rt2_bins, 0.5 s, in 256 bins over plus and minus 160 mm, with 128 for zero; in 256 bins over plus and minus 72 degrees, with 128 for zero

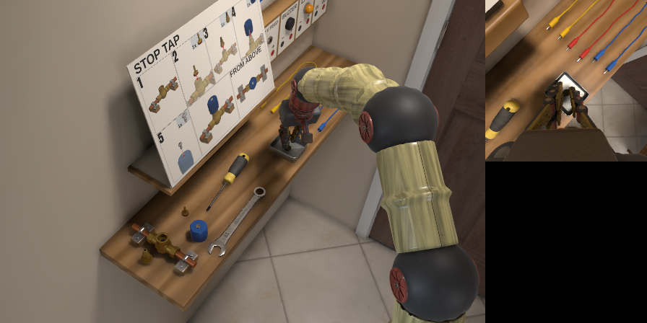R 435 -608 49, 19 -29 -94, -83 -55 0, 14. Camera 206 371 1040, 23 -63 -74, -93 -37 3

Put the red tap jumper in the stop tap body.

0 147 184 148 124 123 144 209
